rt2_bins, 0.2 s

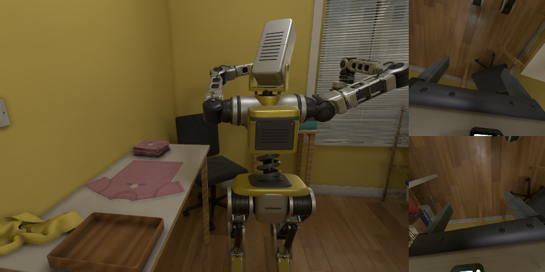R 332 -450 1087, 0 0 -100, 0 100 0, 110. L 397 -69 1094, 0 0 -100, 0 100 0, 110. Base. Camera -921 184 1302, 95 8 -29, 7 -100 -4

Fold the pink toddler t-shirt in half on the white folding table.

0 128 128 128 128 128 128 0 128 128 128 128 128 128 0 132 128 137
